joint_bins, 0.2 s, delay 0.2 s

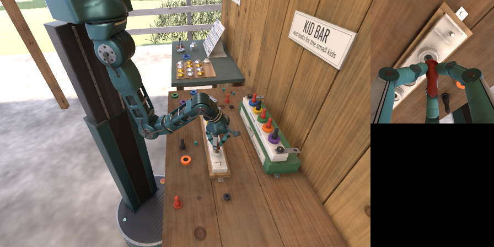R joints -25 6 125 17 -94 159, 387 177 116, 1 0 -100, -61 -79 0, 16, tips 0 -17 152, 13 8 153, -15 9 152. Torso joints 754. Base. Camera 681 -364 747, -51 58 -64, 78 62 -5

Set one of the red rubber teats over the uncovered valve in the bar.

114 128 128 123 130 134 2 128 128 128 128 128 128 128 128 128 128 128 128 128
